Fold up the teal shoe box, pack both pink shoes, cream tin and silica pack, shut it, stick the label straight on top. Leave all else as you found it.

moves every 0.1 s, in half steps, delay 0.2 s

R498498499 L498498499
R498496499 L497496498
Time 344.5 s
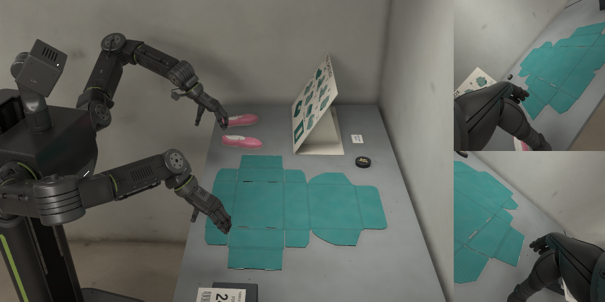C532 R482716505500600500595500469080t513490603i518589604m503590605r489590602l476588586e406658459 L478707623500600500405500531081t513510603i518411604m503410605r489410602l476412586e394655674

R498488499e502490501 L496488499e503490500
R496474499e500476500 L496474499e502476501
R496460499e500462500 L497460500e503462500
R496450499e500454500 L497450498e503456500
R498440499e499450502 L498440499e503452500
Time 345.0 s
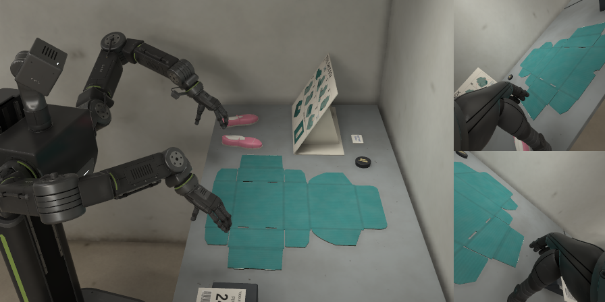C532 R482714505500600500595500469080t513490603i518589604m503590605r489590602l476588586e406656459 L477705623500600500405500531081t513510603i518411604m503410605r489410602l476412586e394654674

R498442499e500450500 L498442499e503452500
R498444499e500450500 L497442500e502452501
R497448498e500450500 L496446499e502450501
R497448498e500448500 L497446498e503450500
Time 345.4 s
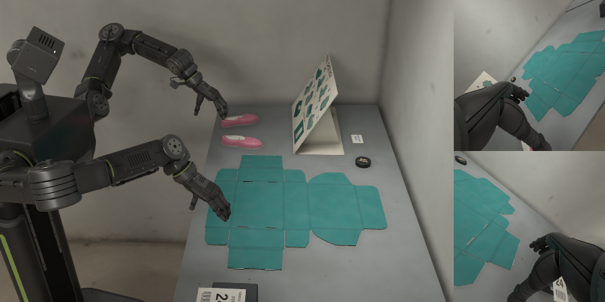C532 R482704505500600500595500469080t513490603i518589604m503590605r489590602l476588586e406648459 L478696623500600500405500531081t513510603i518411604m503410605r489410602l476412586e394645674

R496450499e502450501 L497450498e503450500
R496450499e502452501 L498450499e503452500
R498452499e502454501 L497452500e503454500
R498450499e502454501 L497450500e503454500
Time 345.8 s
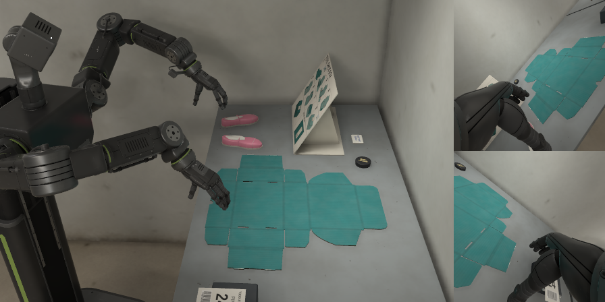C532 R482695505500600500595500469080t513490603i518589604m503590605r489590602l476588586e406638459 L477686622500600500405500531081t513510603i518411604m503410605r489410602l476412586e394636674

R498452499e502454501 L497450498e503454500
R496452499e500454500 L497450498e503454500
R497456498e502456501 L497454498e504456501
R497452498e500454500 L496452499e502456501
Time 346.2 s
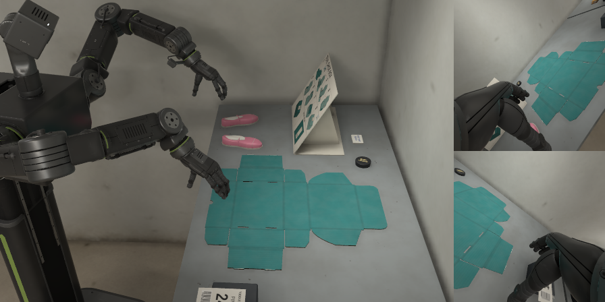C532 R482686505500600500595500469080t513490603i518589604m503590605r489590602l476588586e406630459 L478678623500600500405500531081t513510603i518411604m503410605r489410602l476412586e394627674

R497452498e502454501 L496452499e503456500
R496452499e502456501 L497452500e503456500
R496456499e503458500 L498454499e504456501
R498454499e503456500 L497454498e504454501
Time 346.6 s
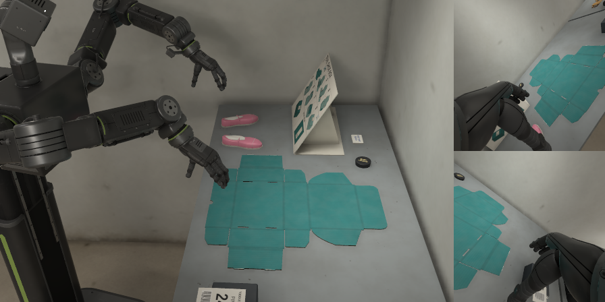C532 R482678505500600500595500469080t513490603i518589604m503590605r489590602l476588586e406621459 L477669623500600500405500531081t513510603i518411604m503410605r489410602l476412586e394619674

R498458499e504454501 L497458498e504452501
R498466499e504460501 L496466499e504456501
R496478499e502474501 L496478499e504472501
hold
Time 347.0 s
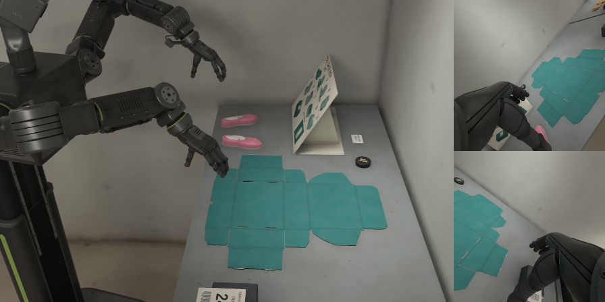C532 R482670505500600500595500469080t513490603i518589604m503590605r489590602l476588586e406613459 L478662623500600500405500531081t513510603i518411604m503410605r489410602l476412586e394611674

hold
L498496499
hold
hold
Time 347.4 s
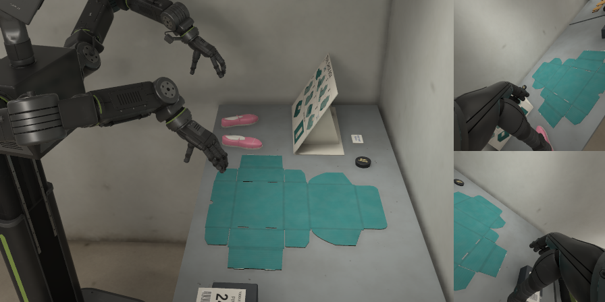C532 R481668505500600500595500469080t513490603i518589604m503590605r489590602l476588586e406610459 L477659623500600500405500531081t513510603i518411604m503410605r489410602l476412586e394607674

hold
B502500501
B508501504
B517502508
R504502498 B525502512
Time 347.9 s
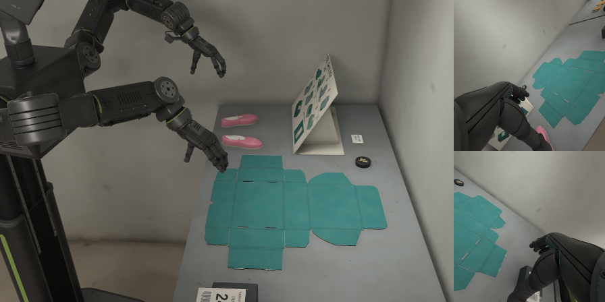C532 R482668505500600500595500469080t513490603i518589604m503590605r489590602l476588586e407610459 L478659623500600500405500531081t513510603i518411604m503410605r489410602l476412586e395607674

B533503515
B540504518
B546504521
B550505523
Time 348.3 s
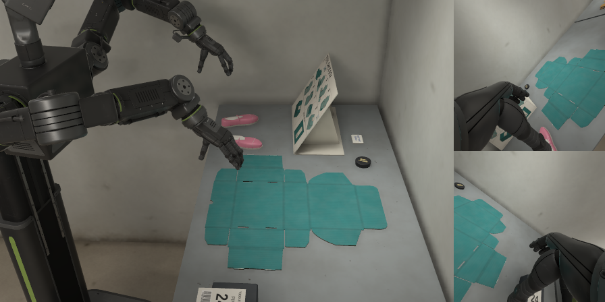C532 R493667508500600500596500472080t513490603i518589604m503590605r489590602l476588586e420610458 L485659625500600500404500528081t513510603i518411604m503410605r489410602l476412586e401607673

B552505524
B553506525
B554506525
B553505524
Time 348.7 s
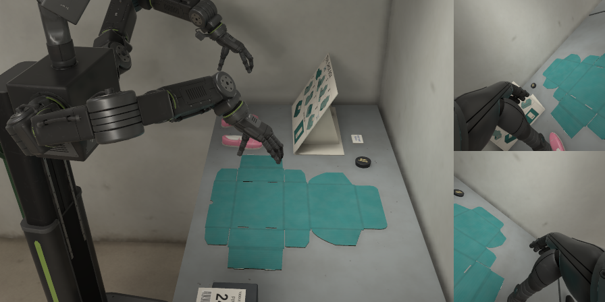C532 R518668513500600500598500479080t513490603i518589604m503590605r489590602l476588586e448610459 L502659629500600500402500521081t513510603i518411604m503410605r489410602l476412586e414607672

B549505523
B545505521
B539504518
B532503515
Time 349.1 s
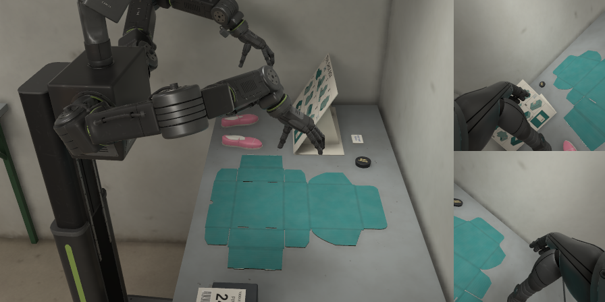C532 R544668521500600500599500486080t513490603i518589604m503590605r489590602l476588586e478610462 L519659636500600500401500514081t513510603i518411604m503410605r489410602l476412586e428607672

B524502512
B516501508
B508500503
hold
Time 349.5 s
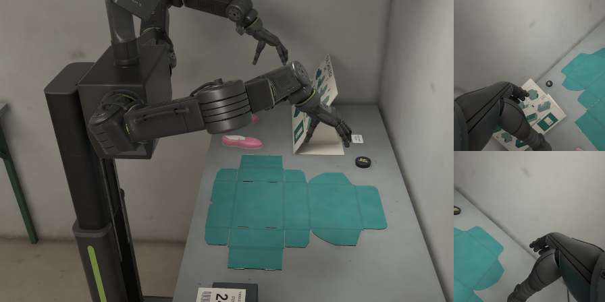C532 R560668528500600500600500491080t513490603i518589604m503590605r489590602l476588586e496610465 L530659641500600500400500509081t513510603i518411604m503410605r489410602l476412586e436607672

hold
hold
hold
hold
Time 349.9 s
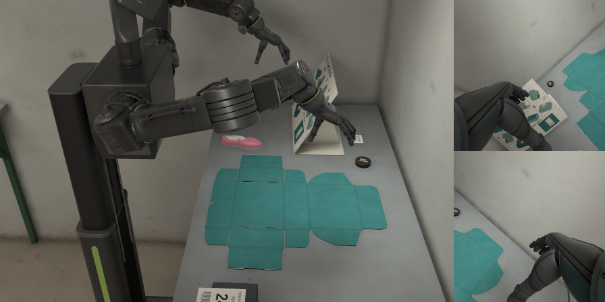C532 R561667528500600500600500491080t513490603i518589604m503590605r489590602l476588586e499610465 L530659641500600500400500508081t513510603i518411604m503410605r489410602l476412586e438607672

hold
hold
hold
hold
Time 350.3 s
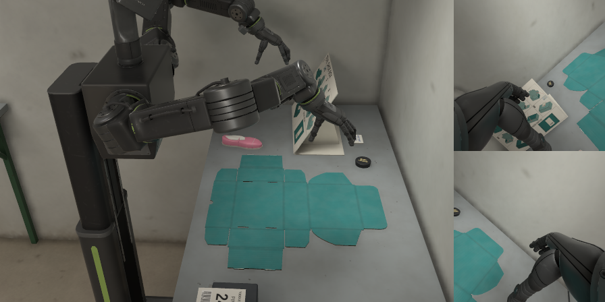C532 R562668528500600500600500491080t513490603i518589604m503590605r489590602l476588586e499610465 L531659641500600500400500509081t513510603i518411604m503410605r489410602l476412586e438607672

hold
hold
hold
Lm500503500
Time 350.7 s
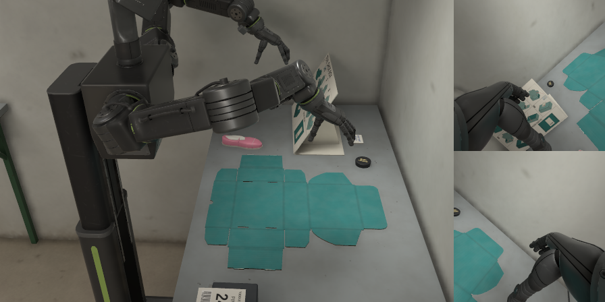C532 R561668528500600500600500491080t513490603i518589604m503590605r489590602l476588586e499610465 L531659641500600500400500509081t513510603i518411604m503410605r489410602l476412586e438607672

Li498500500m500520498r500513501l500504502
Li496500500m501543483r500537494l502524506
Li495500500m502548463r502553471l505549493
Lm501531463r502542456l506551470
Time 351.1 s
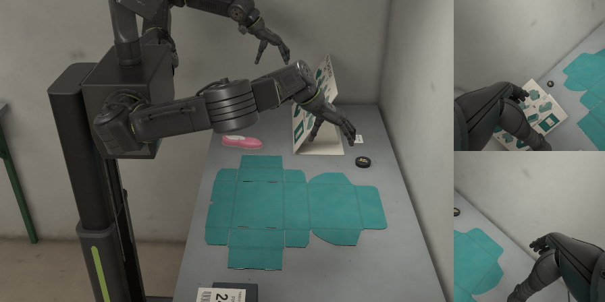C532 R562668528500600500600500491080t513490603i518589604m503590605r489590602l476588586e499610465 L531659641500600500400500509081t513510603i517411604m503416605r489412602l476413586e438607672

Lm501512476r502521463l504531460
Ll502508471
Lm500501495l500498489
Lr500500498l501500498
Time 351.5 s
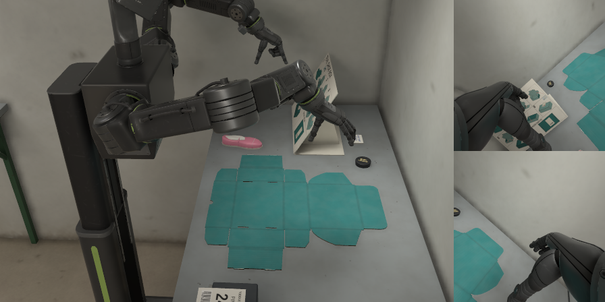C532 R562668528500600500600500491080t513490603i518589604m503590605r489590602l476588586e499610465 L531659641500600500400500508061t513510603i513413604m505462567r491466564l482468563e438607672

Rm500497500 Lm500500497r500500498l500500498
Ri498500500m500480498r500487501l500496502
Ri496500500m501457483r500463494l502476506 Lr500500498
Ri495500500m502452463r502447471l505451493 Ll500500499
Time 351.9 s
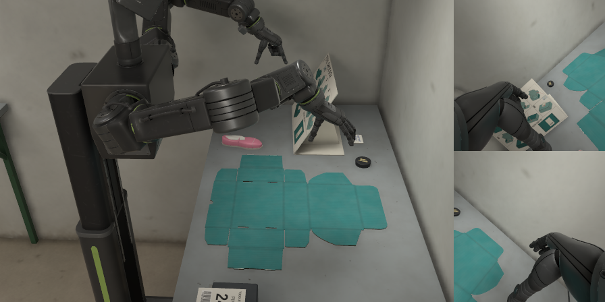C532 R562668528500600500600500491080t513490603i518589604m503589605r489590602l476588586e499610465 L531659641500600500400500509060t513511603i513413604m505463563r491467558l482468552e438607672

Rm501469462r502458456l506449470
Rm501488476r502481462l504469460 Lr500499499
Rr501496482l502492471
Rm500499495l500502489
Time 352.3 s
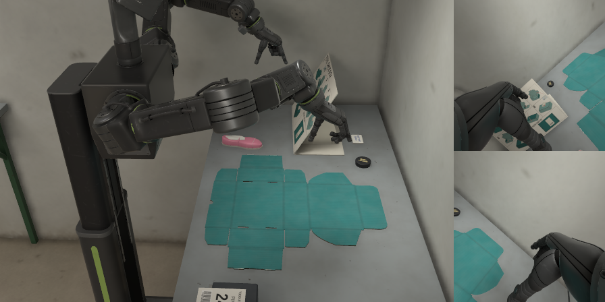C532 R562668528500600500600500491061t513490603i513588604m505539574r491537578l481541581e499610465 L531659641500600500400500509060t513511603i513413604m505463563r491467556l482467550e438607672

Rr500500498l501500498
R494502501503500502500m500500497r500500496l500500498
R484514511510500507500l500500498
R468532528524500518500r500500498
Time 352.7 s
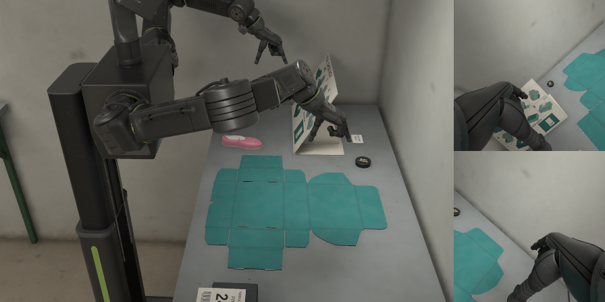C532 R562668528500600500600500491060t513489603i513587604m505537563r492533559l482533552e499610465 L531659641500600500400500509060t513511603i513413604m505463563r491466556l482467550e438607672

R448550548538500529500l500500499
R426562567556502543500
R407562582570506556500
R390550594583512569500
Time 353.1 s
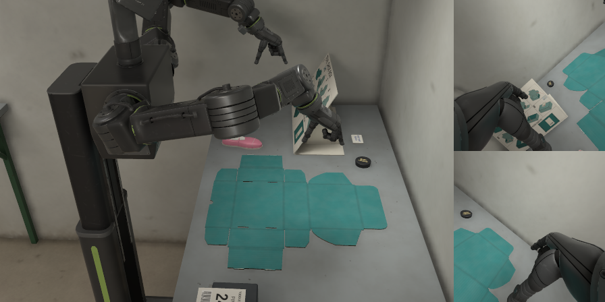C532 R557673533490599512599511492060t513489603i513587604m505537562r492534556l482533550e500614464 L531659641500600500400500509060t513511603i513413604m505463563r491466556l482467550e438607672

R381526603598520580500
R382496601606530592500e486620459
R398460591615540603500e474626458
R426426570618552616500
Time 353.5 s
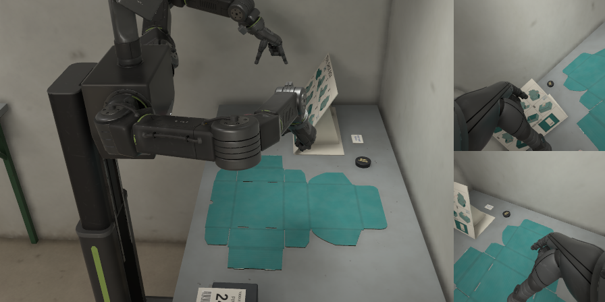C532 R538681551459572556587549501060t513489603i513587604m505537562r492534556l482533550e501630459 L531659641500600500400500509060t513511603i513413604m505463563r491466556l482467550e438607672

R468402541621564628500
R515396504621574641500e436646471
R560416461617582653500e424642477
R592464419607586666500
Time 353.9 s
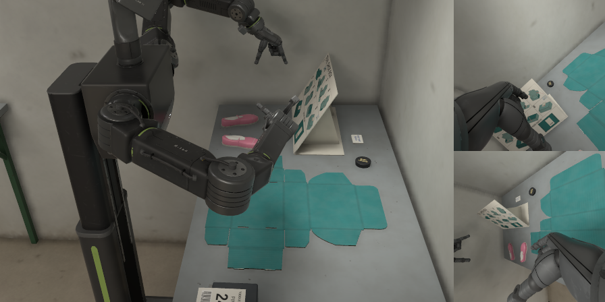C532 R524668567462486592543585531060t513489603i512587604m505537562r492534556l482533550e495652452 L531659641500600500400500509060t513511603i513413604m505463563r491466556l482467550e438607672

R601530388597584673500
R583600369585580679500e389620493
R544660367574574680500e381606494
R490700379559566679500e375590495
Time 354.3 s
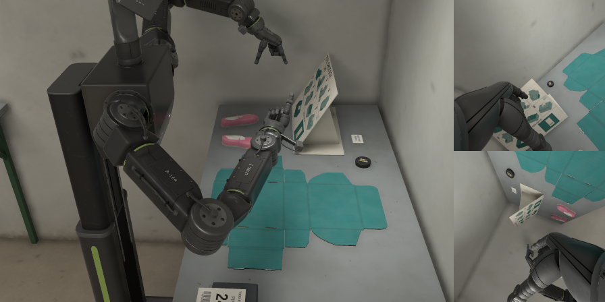C532 R540657556552437557493564577060t513489603i512587604m505537562r492534556l482533550e482674448 L531659641500600500400500509060t513511603i513413604m505463563r491466556l482467550e438607672

R432712398549554673500e377570496
R380702420537542665500e380552496
R341674441530532654500e385538495
R322638459524522639500e395524495
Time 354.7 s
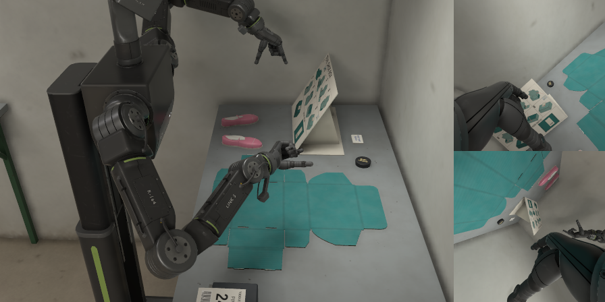C532 R544691532598515510488513598060t513489603i512587604m505537562r492534556l482533550e461690447 L531659641500600500400500509060t513511603i513413604m505463563r491466556l482467550e438607672

R319600470518514625500e407514497
R327568479513506608500e420506496
R345540482511502591500e434500497
R371520487508498572500e447498497
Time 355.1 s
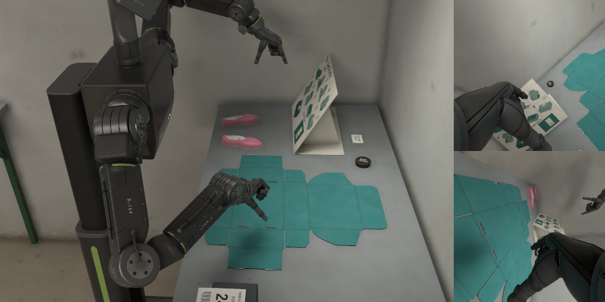C532 R514720524553585506503491600060t513489603i512587604m505537562r492534556l482533550e441695445 L531659641500600500400500509060t513511603i513413604m505463563r491466556l482467550e438607672

R403508491505498552500e463498499
R436502494504496534500e477498500
R467500497501498518500
R487498497
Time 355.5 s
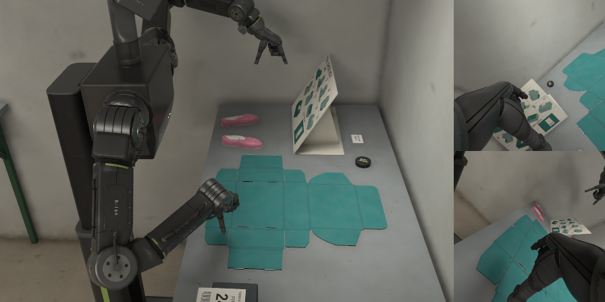C532 R489726522509599511508488599060t513489603i512587604m505537562r492534556l482533550e430694445 L531659641500600500400500509060t513511603i513413604m505463563r491466556l482467550e439607672

hold
hold
hold
hold
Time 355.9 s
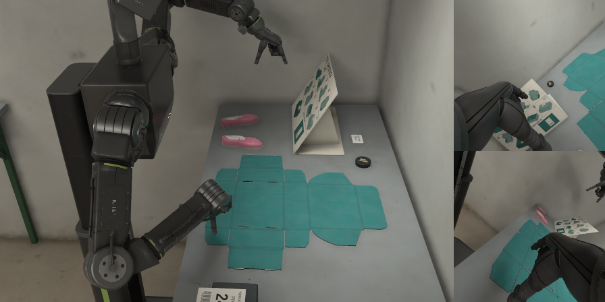C532 R484726521501599512508488599060t513489603i512587604m505537562r492534556l482533550e429694445 L531659641500600500400500509060t513511603i513413604m505463563r491466556l482467550e439607672

hold
R496500499
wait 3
R497532498t500501501i500498501 L509542484505516516500t500498501i500502501
R497566498502500501500t500507501i500493500 L520582470510534533500t500493501i500507500
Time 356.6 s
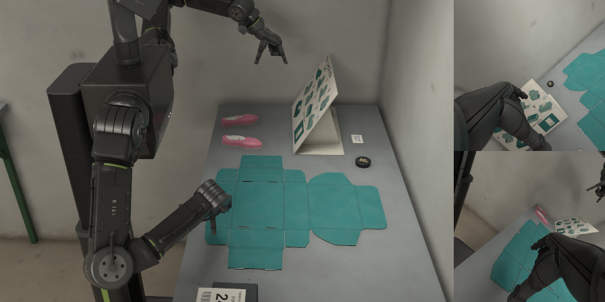C532 R484726521501599512508488599060t513489603i512587604m505537562r492534556l482533550e429694445 L531659641500600500400500509060t513511603i513413604m505463563r491466556l482467550e439607672

R500590497t500510499i500488493 L521606466510542540500t500490499i500512493e610598524
R501590498t500512494i500488489 L513604473506542535500t500488494i500512489e588572510
R498564499i500489487 L497604475500546530500i500511487
Ri500497494 L478610470496552525500i500503494
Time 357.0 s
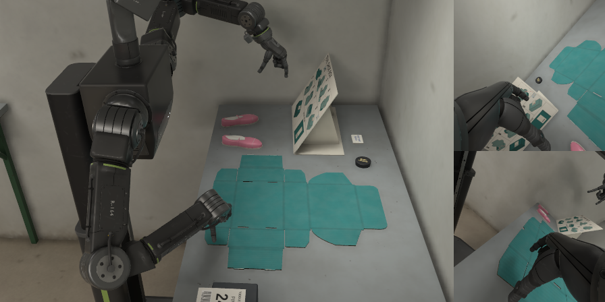C532 R484735521501599513508487599051t512494604i512579604m505537562r492534556l482533550e427695446 L533670638485599506404484524051t513506604i513421604m505463563r491466556l482467550e451617675

Ri500497496 L456612469489560517500i500503496
R497500498t498496492 L442610471484564508500t498505491
Rt499500488 L428604472480564500500t499500488e458648518
L419598474478562493500e424690510
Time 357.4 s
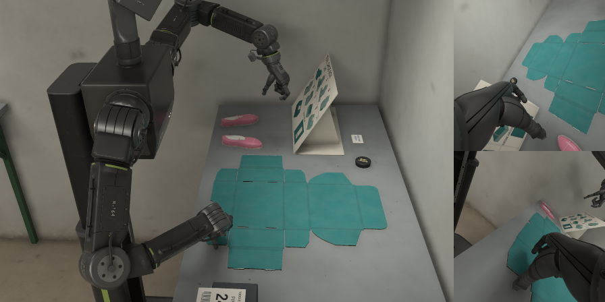C532 R484743521501599512508488599034t514507605i513570593m505537562r492534556l482533550e426697448 L530690633471595512420469552033t514493605i513430593m505463563r491466556l482467550e461623675

Rt500504494 L412594473477562487500t500496494e409684493
Rt500504496 L408594472477560485500t500497498i500501500e409636481
Rt500504500i501495499r500500499 L408594465476558482500t500496500i501505499m500500499r500500499l500500499e418596475
Rt500499500i500499500r500500499 L414594457476558482500t500501500i500501500m500501500r500500499l501500500
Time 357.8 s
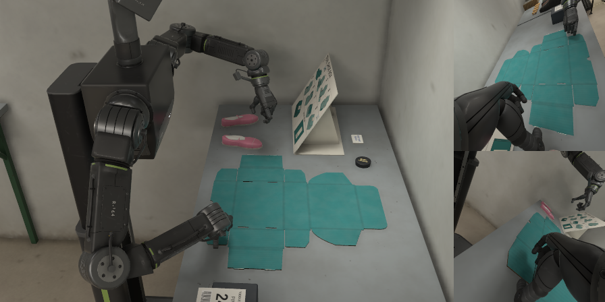C532 R484743521501599512508488599032t513507593i513568591m505537562r492534556l482533550e426697448 L517708629478597510447480582032t513492593i513432591m505463563r491466556l482467550e451652677

Rt500500499r500500499 L421594452476556482500t500499498i500499500m500501500r501500500
Ri499502501r500500501 L427598447476552482500t500500498m500500501r500500501
Rt500501499 L434600444477550485500
Ri500501500 L441596442478546486500
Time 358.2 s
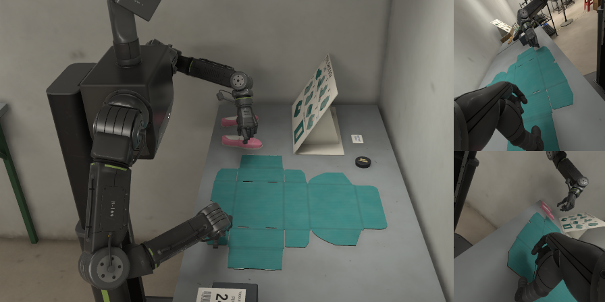C532 R484743521501599512508488599030t513509592i513567591m505537562r492534555l482533550e426697448 L502725621491600500478498598030t513491592i513433591m505464562r492466555l482467550e437667672

L458566456486532489500
L478532476492516494500
Rr500500499 Lm500500499r500500499
hold
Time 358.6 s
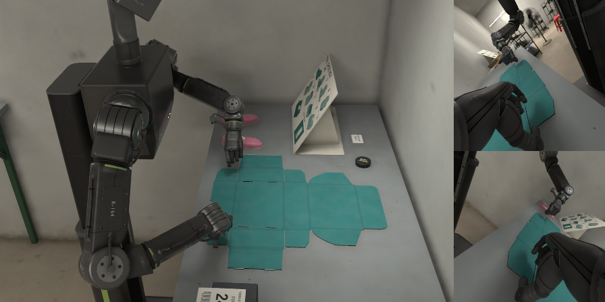C532 R484743521501599512508488599029t513510591i513568591m505537562r492534556l482533550e426697448 L492742612498599489506511599030t513490591i513432591m505463563r492466556l483467550e434677667

hold
R496512505 L497512500
R494524511 L494524501
R493528512 L494528498
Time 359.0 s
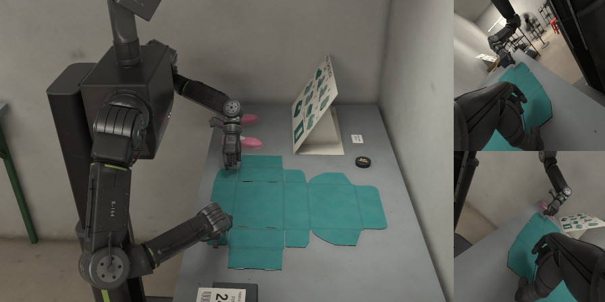C532 R484743521501599512508488599029t513510591i513568591m505537562r492534555l482533550e426697448 L491743611499599487508513599030t513490591i513432591m505463562r492466555l483467550e433678666

R496522509 L495522496
hold
R499504502 L500504497
hold
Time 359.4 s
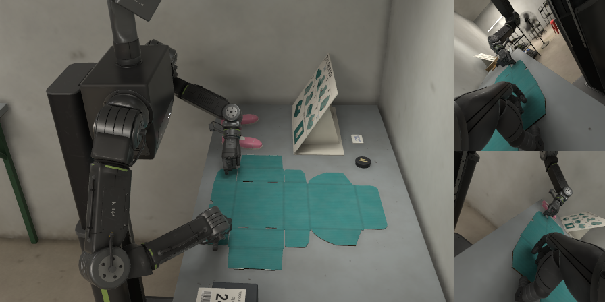C532 R483748523501599512508488599029t513510591i513568591m505537562r492534555l482533550e425698450 L491748611499599487508513599029t513490591i513432591m505463562r492466555l483467550e433680665

R500502500
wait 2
R501502506 L499502492
R501502511 L498502486
R502502514 L498502483t500499500
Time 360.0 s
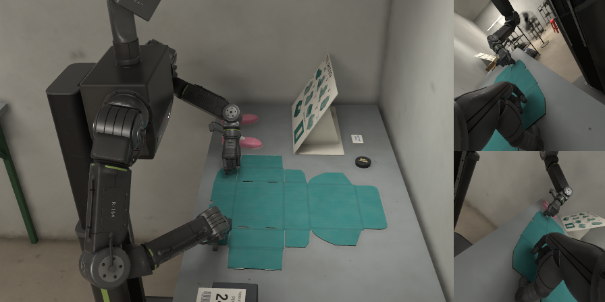C532 R483748523501599512508488599029t513510591i513568591m505537562r492534555l482533550e425698450 L491748611499599488508512599030t513490591i513432591m505463562r492466555l483467550e433680665

R503502512 L498502486
R501498508 L500498490
R501494506 L499494492
R499486504t500503499 L498486493
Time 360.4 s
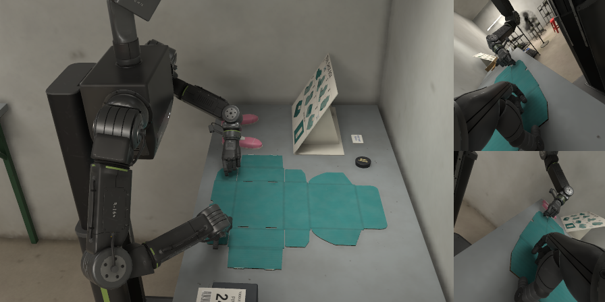C532 R483748525501599512509488599031t513509591i513568591m505537562r492534555l482533550e426700452 L491748609499599488508512599030t513490591i513432591m505463562r492466555l483467550e433681664

R499478504 L498478493
R500468507t499504498 L496468492
R500460510t499505498 L496462489t498496498
R499454517t498505498e507506508 L495454481
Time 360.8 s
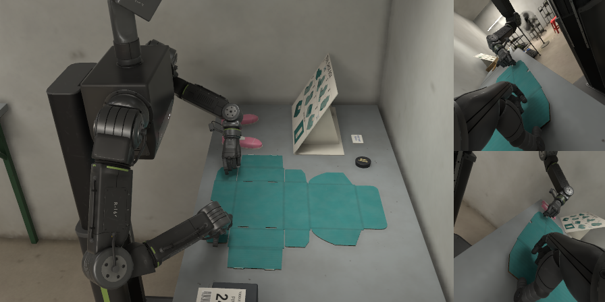C532 R484745525501599512508488599032t514508591i513568591m505537562r492534555l482533550e426699451 L491745608499599488508512599032t514492592i513432591m505463562r492466555l483467550e433680665

R501450526t498505498e511512516 L496448472t498495498
R502448540506500499500t498505498 L495448461496500502500
R504452551511500499500 L495452451492500501500t499495498
R505464559516500499500 L495464441484500501500t499495498
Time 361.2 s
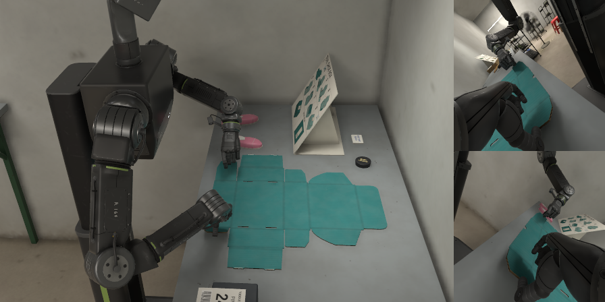C532 R484737528501599512509488599030t513509591i513568591m505537562r492534555l482533550e428700452 L491737605499599488508512599031t513491591i513432591m505463562r492466555l483467550e434677667

R505480562521500499500 L494480435479502501500
R507506566527500498500 L494506432472502504500
R509528567531498499500 L495530431466500504500
R509548564531498499500t500496501 L497548438468500506500t501504501
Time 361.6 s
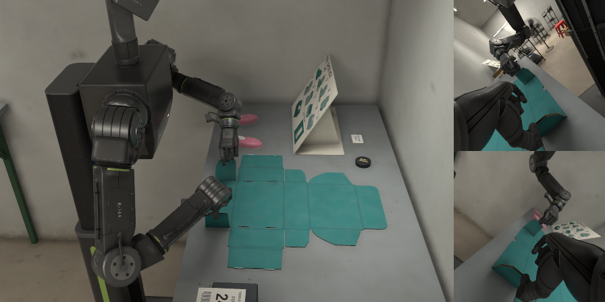C532 R484729538502598521509479597025t512515589i513568591m505537562r492534555l482533550e430703457 L489729595499598480509520598024t512485589i513432591m505463562r492466555l483467550e435678667

R509556557528500499500t501491502 L501554443472500504500t501508502
R504542544521502499500t501495501 L498540453482500501500t501505501
R499540534t501496500 L494538462488500499500t501505501
R497534523506500499500t501497500e494510528 L493534472
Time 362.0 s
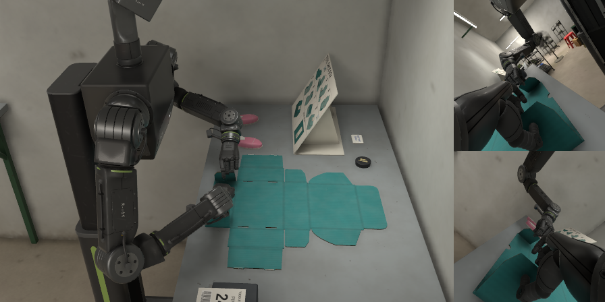C532 R486737550503593537508463592027t512513590i513568591m505537562r492534555l482533550e429707464 L489737584496593463508537593027t512487590i513432591m505463562r492466555l483467550e433688659

R498528516e496508522 L496528482497500500500t501503500
R500518507t501498500 L497520490
R499504502498500499500 L498504499
R498466486490500500500 L499466512511500499500
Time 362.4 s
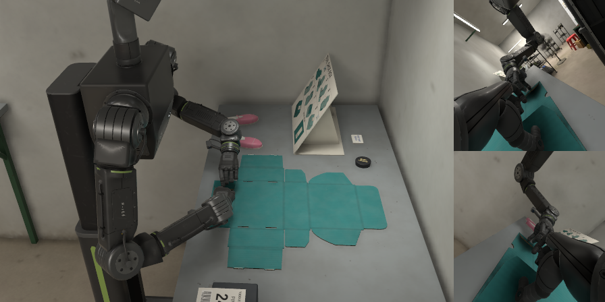C532 R486743554503591541508459591030t512510591i513568591m505537562r492534555l482533550e428709468 L488743579496591459508541591031t513491591i513432591m505463562r492466555l483467550e433693654

R496426472482500501500t501500500 L501426526520500497500
R495400461476500502500 L502400537525500497500t500500499
R501400456473500502500e545484464 L507400543526498499500t500499500
R533434450479502501500t500501500e564480459 L538430546525494507500
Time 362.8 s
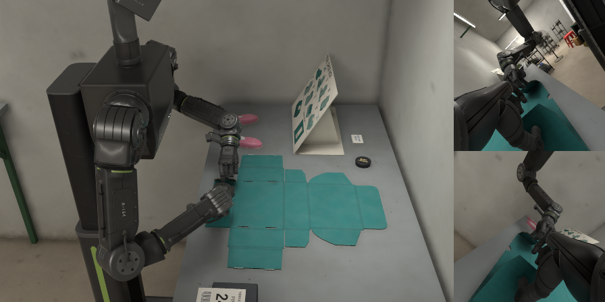C532 R486735551503594534508466594031t513509591i513568591m505537562r492534555l482533550e429709467 L489735582497594466508534594031t513491591i513432591m505463562r492466555l483467550e434690657

R571472446486504502500t499501500e575478462 L575468547522490517500t500499500
R598502441492506501500e582470459 L606504543519492522500e604504496
R608512442493508502500e574470469 L618524537515498524500e621502487
R608520442494508501500 L620534531510502520500e624498479
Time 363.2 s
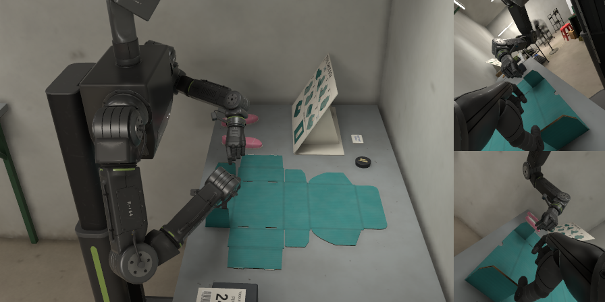C532 R493725542502597522510477597030t513510591i513568591m505537562r492534555l482533550e439705460 L497725591493598481503520598030t513490591i513432591m505463562r492466555l483467550e441682665

R604526444494508501500 L616538529506504515500e620496471
R600532445493506500500 L614540529504502508500e610494466
R597538446493506500500 L614542529504500501500e602488462
R596544447493506500500 L612544531504496491500e588484464
